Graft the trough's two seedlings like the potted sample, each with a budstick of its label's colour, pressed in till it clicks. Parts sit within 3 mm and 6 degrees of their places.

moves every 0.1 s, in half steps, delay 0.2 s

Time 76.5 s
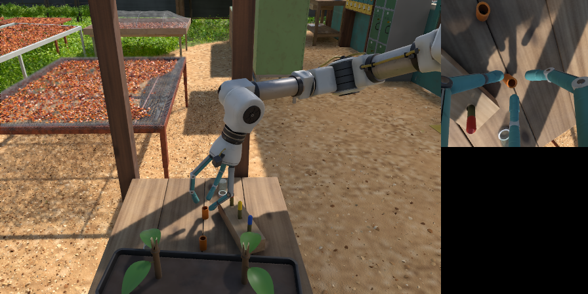C528 R491642438466594499438478576036t500475700i521512700m479512700e592568485

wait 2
R501506504
R500518512498500500500
R501534514
R502544512
R503544504
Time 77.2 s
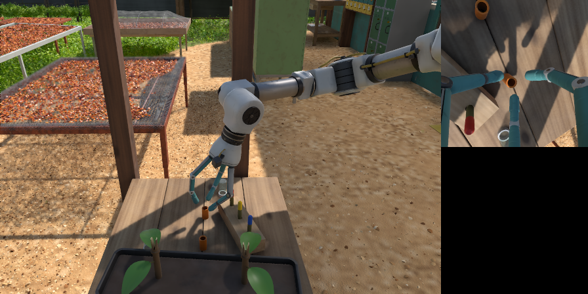C528 R491645439466594498438479576036t500475700i521512700m479512700e593568485

R502542500
R502528498
hold
hold
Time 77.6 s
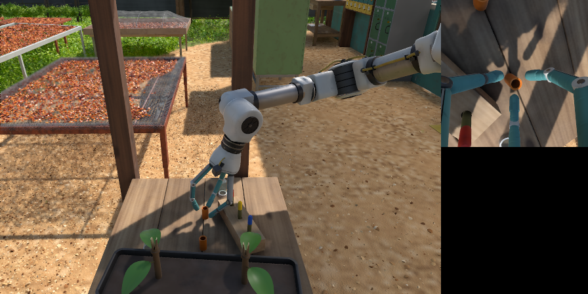C528 R491652440466594498438479576036t500475700i521512700m479512700e593571484

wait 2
Rt500505500i495497500m505497500
hold
Rt500505500i495497500m505497500
Rt500505500i495497500m505497500
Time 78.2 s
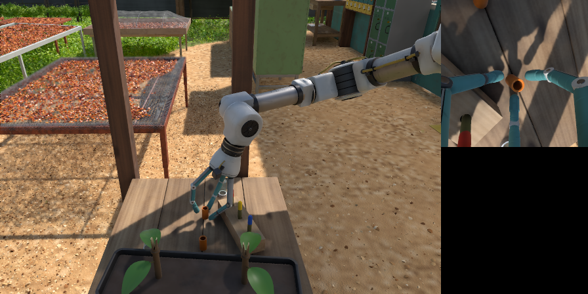C528 R491653440466594498438479576031t500478700i519511700m481511700e593571484

Rt500505500i495497500m505497500
Rt500505500i495497500m505497500
Rt500505500i495497500m505497500
Rt500503499i495498498m504498498
